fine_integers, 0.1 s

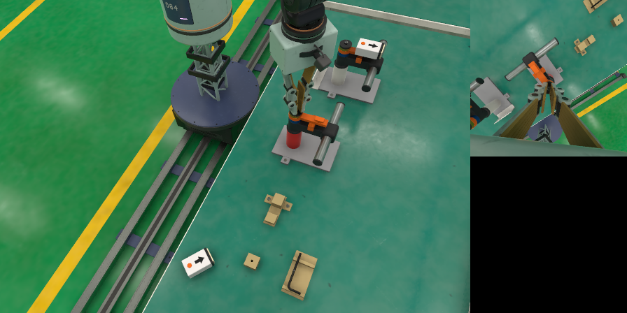R 514 623 191, 0 0 -100, 72 -69 0, 9. Camera 1100 797 922, -44 -30 -85, -43 90 -9
51359,62292,19100,-28868,-12376,-22,860

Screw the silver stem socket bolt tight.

51335,62187,19104,-30612,-7043,-24,0
